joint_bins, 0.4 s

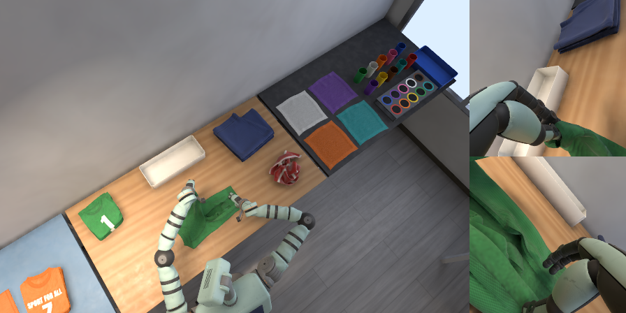R joints 66 95 -43 128 77 -66 75, 558 -282 815, 11 2 -99, 98 14 11, 50, tips 13 8 104, 18 71 105, 4 71 105. L joints 128 22 -65 48 105 -89 54, 687 -94 987, 0 0 -100, -88 47 0, 0, tips 11 -32 105, 18 -41 105, 3 -41 105. Torso joints 80. Base. Camera 167 56 2662, 31 -24 -92, -50 -86 5

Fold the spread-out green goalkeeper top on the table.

133 122 128 113 138 129 110 159 128 128 128 128 128 128 128 128 128 128 128 128 128 128 128 128 1 128 128 128 128 128 128 128 128 128 128 128 128 128
